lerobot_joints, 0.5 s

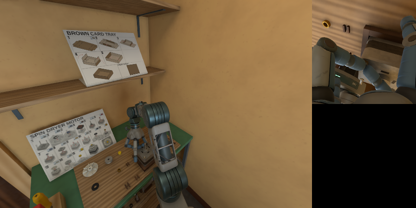R joints 5 -6 25 100 -31 76 136, 513 65 98, -39 11 -91, -28 -96 0, 2, tips 0 -10 128, 98 0 156, 0 11 128, -98 0 156. Torso joints 581. Base. Camera 24 129 729, 80 -33 -50, -38 -93 0
{"j1.pos": 4.8, "j2.pos": -6.4, "j3.pos": 25.1, "j4.pos": 99.8, "j5.pos": -30.8, "j6.pos": 76.3, "j7.pos": 136.3, "grip.pos": 1, "thumb_x.pos": 0.0, "thumb_y.pos": -9.7, "thumb_z.pos": 127.5, "index_x.pos": 97.6, "index_y.pos": 0.0, "index_z.pos": 155.5, "middle_x.pos": 0.0, "middle_y.pos": 11.0, "middle_z.pos": 127.7, "ring_x.pos": -97.7, "ring_y.pos": 0.0, "ring_z.pos": 155.7, "t1.pos": 581.4, "forward.pos": 0.0, "left.pos": 0.0, "turn_left.pos": 0.0}

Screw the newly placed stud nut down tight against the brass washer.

{"j1.pos": 4.8, "j2.pos": -6.4, "j3.pos": 25.0, "j4.pos": 100.0, "j5.pos": -30.8, "j6.pos": 76.2, "j7.pos": 136.4, "grip.pos": 8, "thumb_x.pos": 0.0, "thumb_y.pos": -15.2, "thumb_z.pos": 127.6, "index_x.pos": 109.6, "index_y.pos": 0.0, "index_z.pos": 149.5, "middle_x.pos": 0.0, "middle_y.pos": 16.1, "middle_z.pos": 127.5, "ring_x.pos": -109.7, "ring_y.pos": 0.0, "ring_z.pos": 149.7, "t1.pos": 581.3, "forward.pos": 0.1, "left.pos": 0.0, "turn_left.pos": 0.0}
